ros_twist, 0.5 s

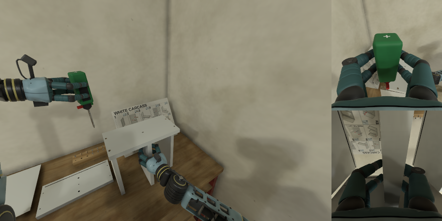R 584 -33 207, 93 37 -1, -37 93 0, 10, tips 19 -12 130, 19 15 130, -19 15 131, -19 -11 129. L 619 158 501, 48 -86 -19, -87 -48 0, 34, tips 19 24 130, 19 -26 130, -19 -25 130, -19 25 131. Base. Head -14 28. Camera 146 -21 637, 86 -21 -47, -24 -97 0

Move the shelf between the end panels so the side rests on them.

right_twist: {linear: {x: 0.066, y: 0.018, z: -0.010}, angular: {x: 0.00, y: 0.00, z: 0.05}}
right_gripper: {position: 0.000}
right_thumb: {thumb_x: 0.000, thumb_y: 0.000, thumb_z: 0.000}
right_index: {index_x: 0.000, index_y: 0.000, index_z: 0.000}
right_middle: {middle_x: 0.000, middle_y: 0.000, middle_z: 0.000}
right_ring: {ring_x: 0.000, ring_y: 0.000, ring_z: 0.000}
left_twist: {linear: {x: 0.024, y: 0.035, z: 0.001}, angular: {x: 0.00, y: 0.00, z: 0.00}}
left_gripper: {position: 0.019}
left_thumb: {thumb_x: 0.000, thumb_y: 0.000, thumb_z: 0.000}
left_index: {index_x: 0.000, index_y: 0.000, index_z: 0.000}
left_middle: {middle_x: 0.000, middle_y: 0.000, middle_z: 0.000}
left_ring: {ring_x: 0.000, ring_y: 0.000, ring_z: 0.000}
cmd_vel: {linear: {x: 0.000, y: 0.000}, angular: {z: 0.000}}
head: {pan: 0.00, tilt: 0.00}
